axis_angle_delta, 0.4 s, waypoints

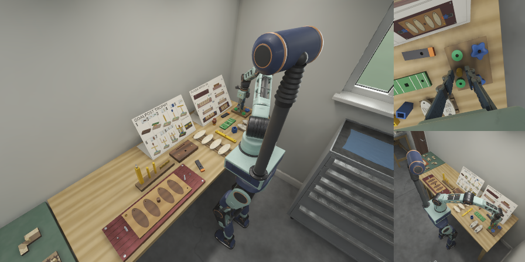R 391 -501 56, 0 0 -100, -1 -100 0, 34. Base. Camera -225 744 942, 51 -56 -65, -74 -67 0

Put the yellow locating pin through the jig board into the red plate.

position: 0.0 0.0 0.0; gripper: 0.1
base: 0.0 0.0 0.0
